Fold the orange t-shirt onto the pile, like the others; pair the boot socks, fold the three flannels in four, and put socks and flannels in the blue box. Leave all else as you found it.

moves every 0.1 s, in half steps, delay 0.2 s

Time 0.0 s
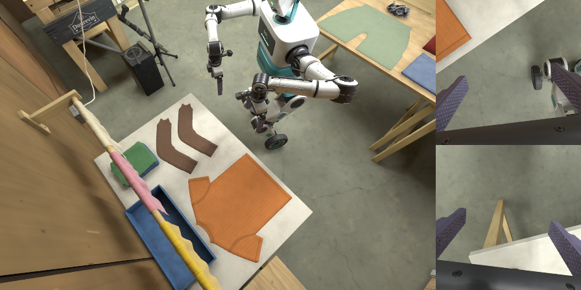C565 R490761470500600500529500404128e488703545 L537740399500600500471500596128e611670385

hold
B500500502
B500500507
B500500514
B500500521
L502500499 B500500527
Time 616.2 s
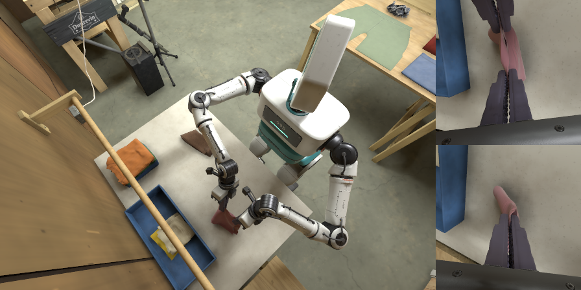C565 R498762292490591459565537567004e475690388 L512762279459591489565537566004e603733263

R475468494493502508500 L474470489493502508500
R476468491492502506500 L474470492493502508500
R476470491492502506500e500480510 L472470493493502508500
R472470493493504508500e502480506 L472468493493502508500
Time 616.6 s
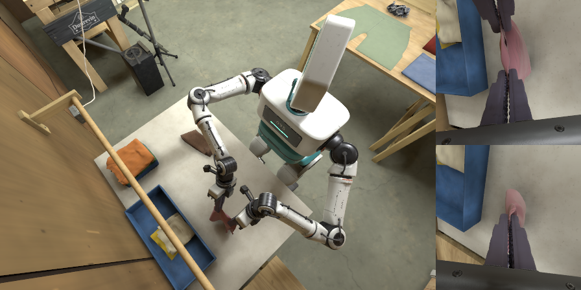C565 R492754290484587454563545563004e475687390 L505754276454587485563545563004e599730263

R472468496493504508500e498484511 L471468494493502508500
R470468497493502508500 L469470495493502508500
R470470500495502506500 L469470498493502508500
R470470500493502508500 L469470498493502508500
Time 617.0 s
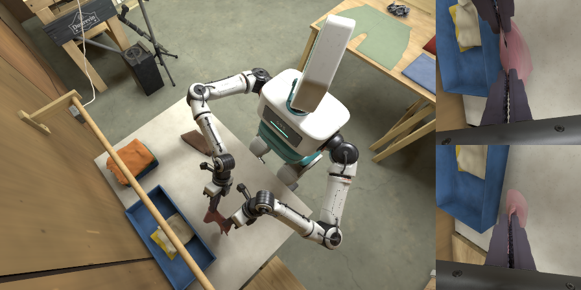C565 R486747289478584450562552559004e474683392 L499747275449584481562551560004e595728263

R467472499493502508500 L467472499493504508500
R466474501493504508500 L466474498493504508500
R466476501493504508500 L464476499493502508500
R467478499493502508500 L464480499493502508500
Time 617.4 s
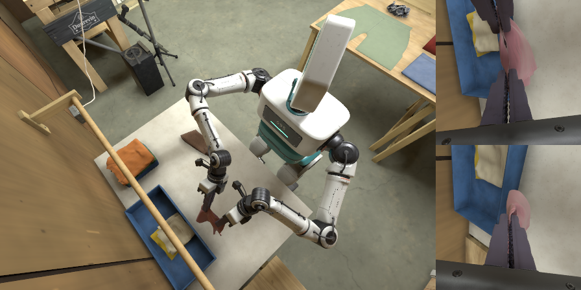C565 R479741289473580446560557556004e473681396 L492741274444580478560557555004e590725264

R466480501495502506500 L464480499493502508500
R463482500495502506500 L464482499493502508500
R463484500493502508500 L462484499493500508500
R461486501493502508500 L460486500493500508500
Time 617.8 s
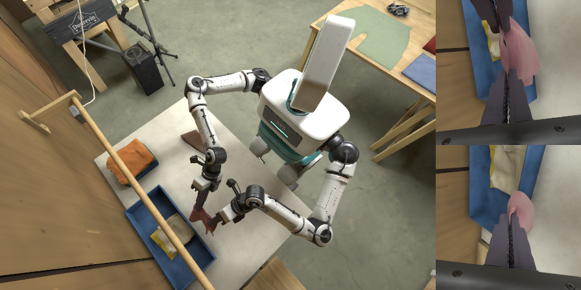C565 R471736289468576444558563552004e472680399 L484736274440576475558563552004e585723265

R461488501495500506500 L460486500493502508500
R460488500495500506500 L461488501495502506500
R461490501495502506500e496496515 L464490502495502506500
R464492502494502505500 L466492501495500506500
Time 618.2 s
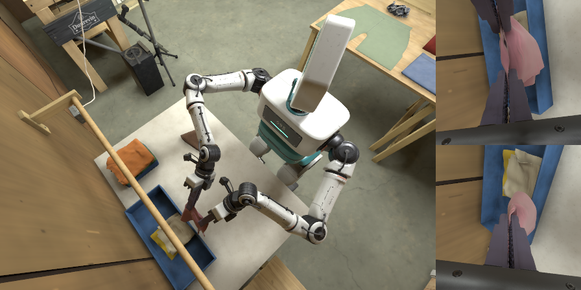C565 R463733289464572440555568549004e471681402 L475733274436572472555568548004e580722268

R471492501494500505500 L470494500496500505500
R477496502496500505500 L476494501496500505500
R486498501 L486496501
R492498499 L491498502
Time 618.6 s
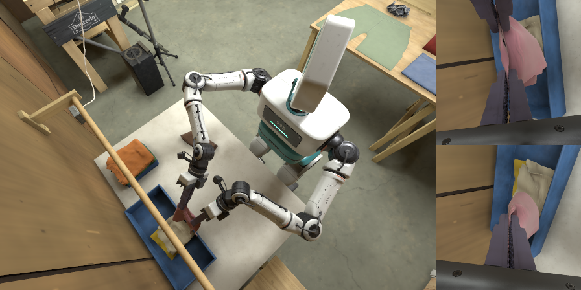C565 R456732289461568438553572545004e470681405 L468732274433568471553571546004e576721270

hold
hold
R500500500
hold
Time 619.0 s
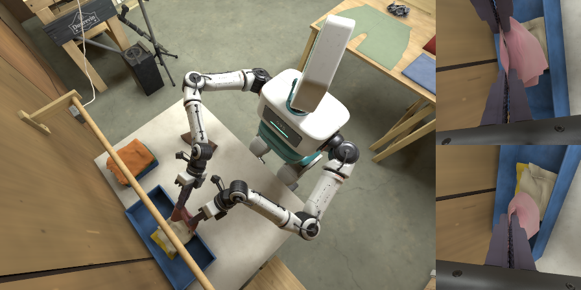C565 R454731289460567438552572545004e469681405 L467731275432567470552572545004e574721271

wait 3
R496500498 L498500497
R492500496498500501500 L492500493498500501500
R486500491497500502500 L486498491497502502500
R480498487497500502500 L479498488497502502500
R475500484497500502500 L474498485498500504500
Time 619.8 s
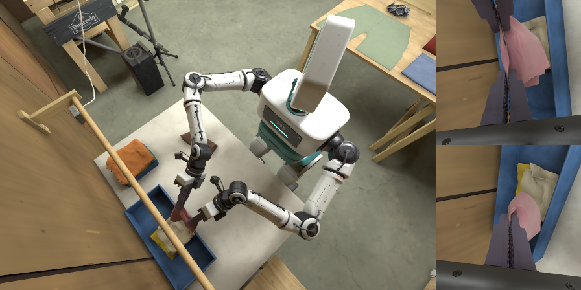C565 R453731289460567437552573545004e469681405 L465732274432567470552573545004e574721271

R471500481498500504500 L472498483496500505500
R471498481496500505500 L472498483496500505500
R471498481495500504500 L471498481495500504500
R471500481495500504500 L470500483495500504500
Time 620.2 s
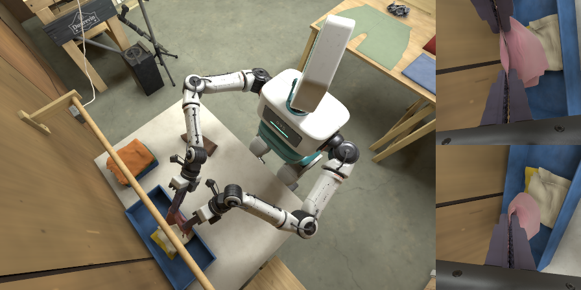C565 R447731285459565436550575544004e470683403 L460731270430565469550575543004e572720272

R471500481495500504500 L471500484496500505500
R472500483496500505500 L472502483496500505500
R472504483496500505500 L472504483496500505500
R471508484e505504486 L472508483
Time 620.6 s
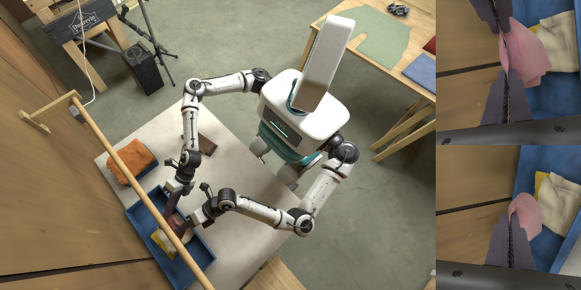C565 R441731281457562434548577541004e470686401 L453731266429562467548577541004e569720274

R470510483497500502500 L471510481498500504500
R471510484496500505500 L471510484496500505500
R472514483496500505500 L472514483495500504500
R474514482495500504500 L472516483495500504500
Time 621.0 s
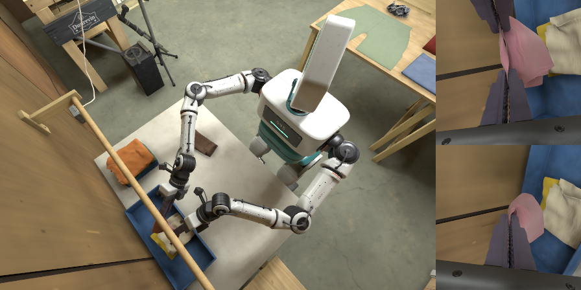C565 R435733278456560433546579540004e471687397 L448733263427560466546579540004e567720276

R474514482495500504500 L474514482496500505500
R474514482 L476514481
R476512481498500504500 L476512481497500502500
R474510479 L474510479497500502500
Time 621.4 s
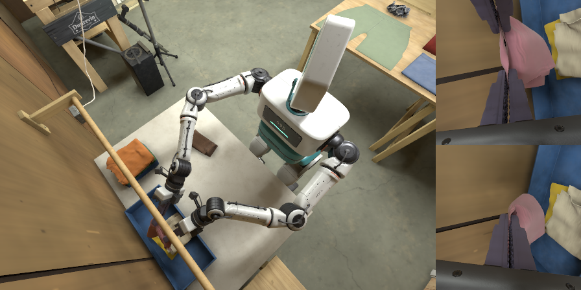C565 R429736274454557432544581538004e471692394 L442736259425556464544582537004e564720279

R472510476497500502500 L473510478498500504500
R471510474 L472510476
R470512477498502504500 L472510476498500501500
R474510479 L474510479497500502500
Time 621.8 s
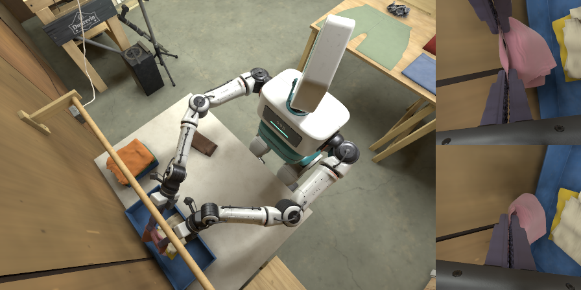C565 R423739268453555431542583537004e474696388 L435739254424554464542583536004e560719282

R478512481497500502500 L478512481
R485512486 L485514486
R491512492 L491512492
R496514498 L496512498
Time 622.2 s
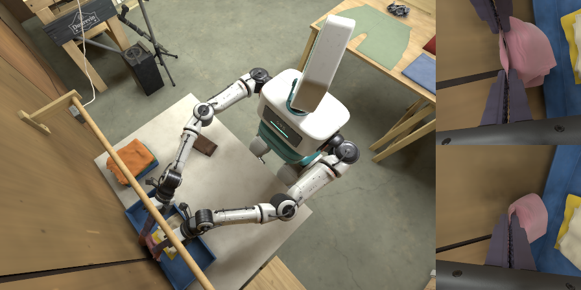C565 R418741264452553430541584536004e479701381 L431741250424553463542584535004e555717287

R500516500502500499500 L501514502502500499500
R502516503503500498500 L505518504
R505516504503500498500 L505518504503500498500
R506518505503500498500 L505520504502500496500
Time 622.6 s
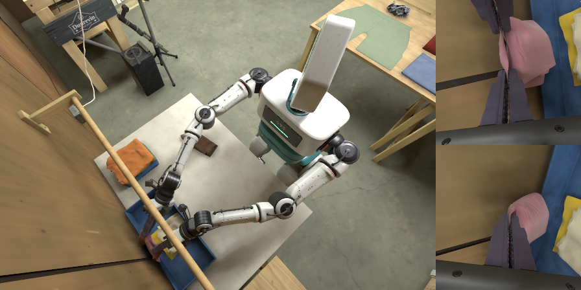C565 R417745263452554430542583536004e480703379 L430745249424554464542584536004e554717289

R508522507504500495500 L508520507502500496500
R509524508504500495500 L510524510504500495500
R513524510504500495500 L512524509505500494500
R514526512505500494500 L514526512505500494500
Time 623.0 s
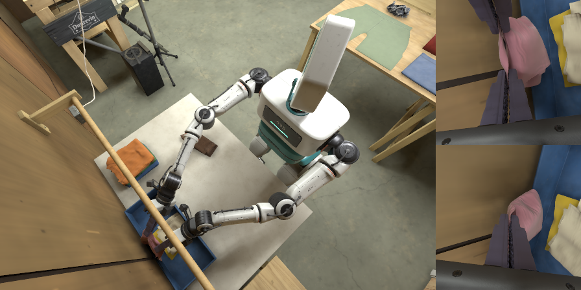C565 R418749265454557432544581538004e480704379 L431749250425556464544582537004e555719288

R515526514505500494500 L518526514505500494500
R518524514505500494500e490492510 L518526514505500494500
R518524514505500494500 L515522514506500495500
R516522515505500494500 L516524515505500494500
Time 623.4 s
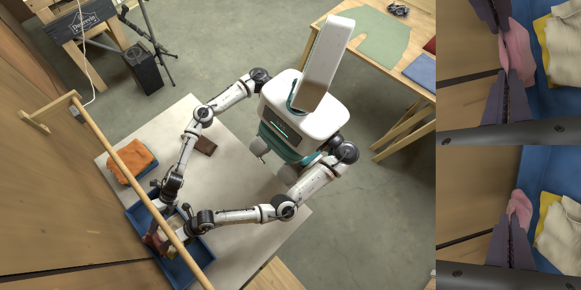C565 R422755267457561434548578541004e478705381 L434755253428561467548578540004e556721287

R518524517505500494500 L516524515505500494500
R518524517505500494500 L518522517505500494500
R519524516507500492500 L519522516505500494500
R519522516507500492500 L521522514507500492500
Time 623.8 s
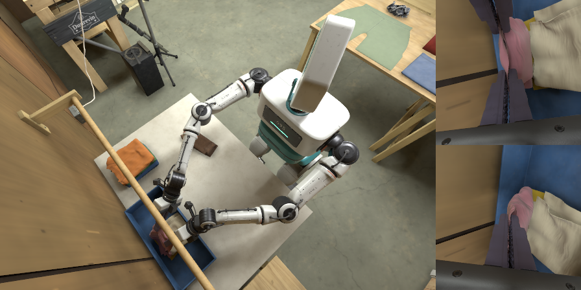C565 R425760271459566436551574544004e476704384 L438760256431566469551574544004e558724286

R519520516507500492500 L519522516507500492500
R519520516507500492500 L518520517507500492500
R520520517507500492500 L519520516507500492500
R520518517508500491500 L519518516508500491500
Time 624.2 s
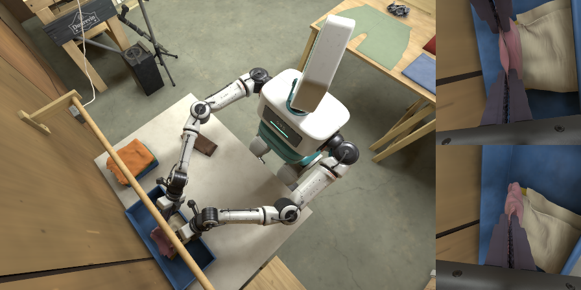C565 R430764274463571440555569547004e475705386 L442764260435570472555569547004e560727285

R519516516508498491500 L519516516507500490500e506496495
R518514514507500492500 L519516516506500491500
R515512514505500494500 L515512514505500494500
R512508509504500495500 L511510512506500495500
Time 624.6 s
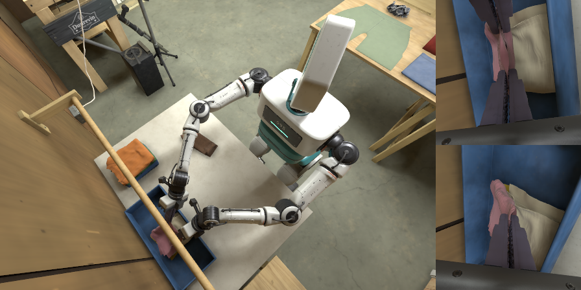C565 R433768277467576443559563551004e474705387 L446768263439575476559564550004e562727284

R508506507502500496500 L506504505
L504502502
hold
hold
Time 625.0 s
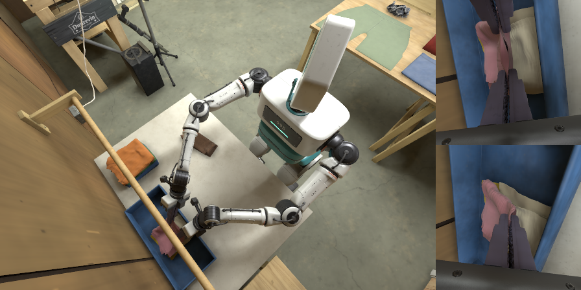C565 R436770280470578446561559552004e473705389 L449770265442578478561560552004e562728283

hold
R499500498500500500510 L499498498500500500510
R498498497500500500517 L496498498500500500516
L496498498
R497498500
hold
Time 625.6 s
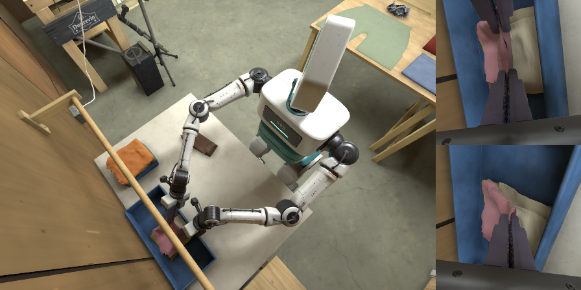C565 R436770280470578446561559552004e474705388 L449770265442578478561560552004e562728283

hold
hold
hold
hold
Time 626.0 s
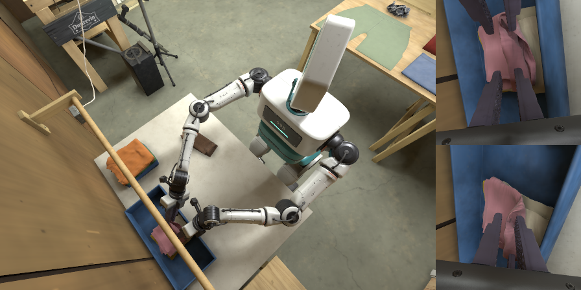C565 R435770279470578446561559552021e474705388 L448770265442578478561560552020e562728283

L500498500
R501498502 L501496502
R504494502 L502494503
R504492505 L504494502
R505490506 L505490504
R508488507 L508486507
